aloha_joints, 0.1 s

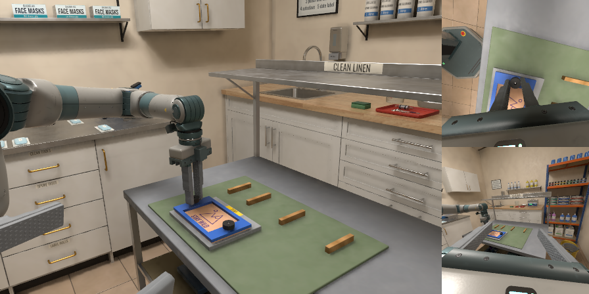R joints -5 41 42 142 -71 65 -8, 420 -284 310, 58 81 -7, 79 -58 -21, 128. L joints 67 65 -71 123 -99 94 -163, 485 350 53, 0 0 -100, 64 77 0, 29. Torso joints 693. Base. Camera 514 -543 479, 6 95 -30, 100 -7 -4
[1.175, 1.126, -1.239, 2.148, -1.729, 1.634, -2.842, 0.23, -0.079, 0.716, 0.726, 2.476, -1.232, 1.140, -0.133, 1.00, 0.693, 0.000, 0.000, 0.000]

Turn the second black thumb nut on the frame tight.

[1.168, 1.124, -1.231, 2.148, -1.730, 1.638, -2.676, 0.32, -0.080, 0.716, 0.727, 2.477, -1.232, 1.140, -0.134, 1.00, 0.693, 0.000, 0.000, 0.000]
